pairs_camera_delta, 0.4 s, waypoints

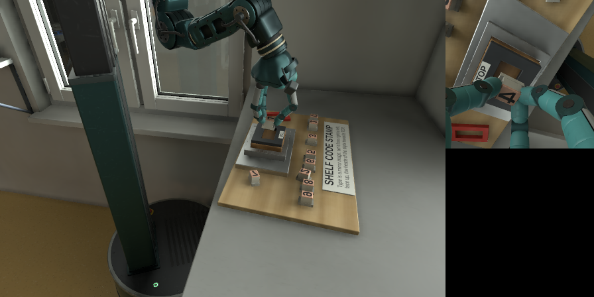R 101 -76 714, -10 80 60, -95 -25 18, 13, tips 0 -30 152, 6 4 152, -6 4 152. Base. Camera 463, -1 -82 -57

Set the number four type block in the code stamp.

position x=+0 y=+3 z=+2 rotation rx=+0.1 ry=+0.1 rz=+0.0 grip=-12 thumb thumb_x=+0 thumb_y=+21 thumb_z=-9 index index_x=-16 index_y=-10 index_z=-12 middle middle_x=+15 middle_y=-9 middle_z=-10 | base forward=+0 left=+0 turn_left=+0.1
